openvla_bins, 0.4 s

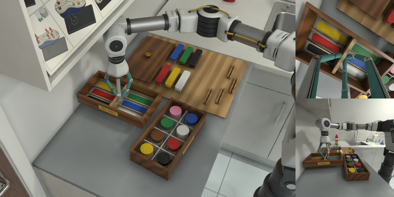R -113 -7 1358, 0 67 74, 89 33 -30, 6, tips 0 -15 199, 5 4 198, -6 4 198. Base. Camera 1087, 0 -67 -74

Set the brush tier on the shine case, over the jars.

154 130 99 127 95 93 10 128 128 128 128 128 128 128 128 128 128 128 128
